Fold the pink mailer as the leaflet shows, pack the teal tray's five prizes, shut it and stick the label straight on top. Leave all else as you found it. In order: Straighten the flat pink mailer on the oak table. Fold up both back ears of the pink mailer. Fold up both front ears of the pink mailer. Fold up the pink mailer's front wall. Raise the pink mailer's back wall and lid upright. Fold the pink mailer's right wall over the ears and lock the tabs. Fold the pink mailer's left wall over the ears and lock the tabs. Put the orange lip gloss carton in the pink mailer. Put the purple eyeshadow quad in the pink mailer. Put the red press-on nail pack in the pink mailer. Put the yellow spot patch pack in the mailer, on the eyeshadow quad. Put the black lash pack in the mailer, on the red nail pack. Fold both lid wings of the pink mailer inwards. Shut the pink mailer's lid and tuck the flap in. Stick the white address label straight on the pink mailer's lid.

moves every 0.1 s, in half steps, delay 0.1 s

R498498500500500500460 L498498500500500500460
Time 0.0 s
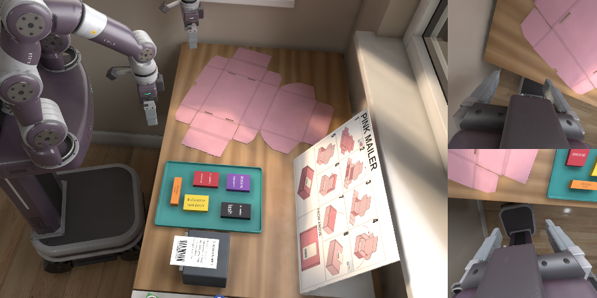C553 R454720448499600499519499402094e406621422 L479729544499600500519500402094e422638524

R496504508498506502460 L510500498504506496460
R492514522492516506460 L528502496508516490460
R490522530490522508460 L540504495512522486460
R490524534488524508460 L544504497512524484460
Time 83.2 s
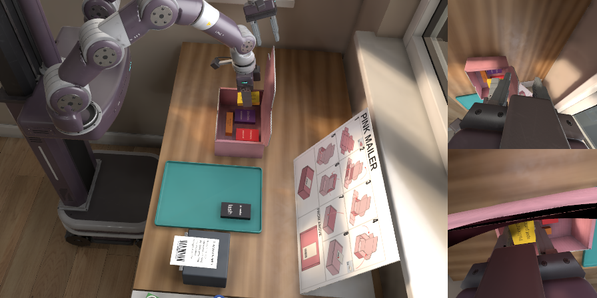C553 R528732475515599499496500400048e466636455 L544705511532589467593464494048e463623528

hold
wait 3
R498498496
hold
hold
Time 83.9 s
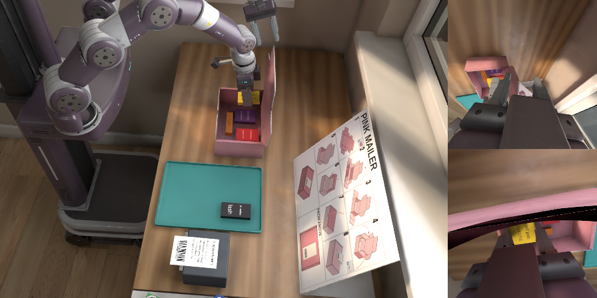C553 R528732475516599499496500400048e466636455 L544705511532589467593464494048e463623528

hold
R496530500500500508500
R494562500502500516500
R494580498502500520500
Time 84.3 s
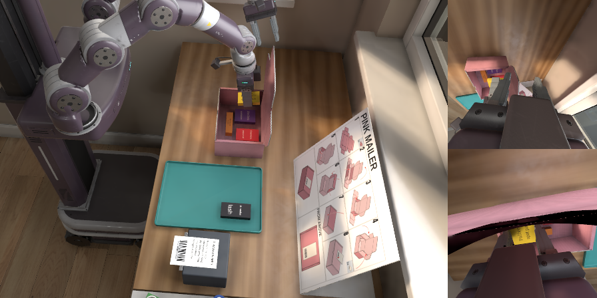C553 R528734475513599499496500400048e467638455 L544705511532589467593464494048e463623528

R494574498502500518500
R494552500502500512500
R494528500
R496510498
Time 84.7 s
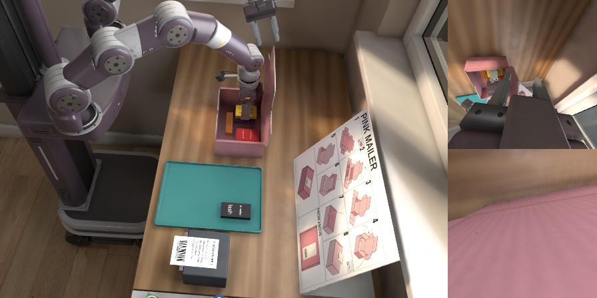C553 R527750475500600500496500400048e475651456 L544705511532589467593464494048e463623528

R498500498500500500510
R500486498500500498509
R500468500500500494500
R502428500498500484500
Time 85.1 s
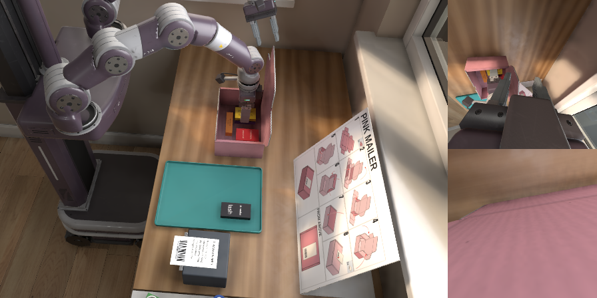C553 R527749475501600500496500400057e474649456 L544705511532589467593464494048e463623528

R504394492498500474500
R499396458498500478500
R491424420500502490508
R490464388500502498500
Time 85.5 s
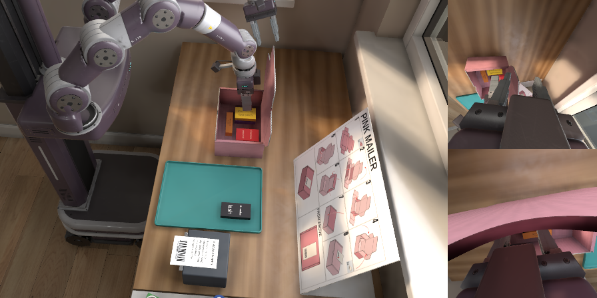C553 R528733472515599500496500400057e466636453 L544705511532589467593464494048e463623528

R488494372
R484506366
R482506366
R482506366498502500500
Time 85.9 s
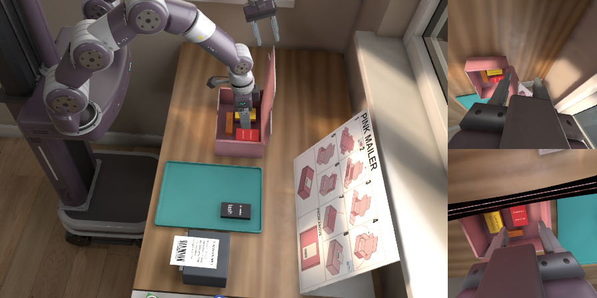C553 R526729448516599501495501400065e463629440 L544705511532589467593464494048e463623528

R484508366
R484508364
R482508366
R482510366498502502500
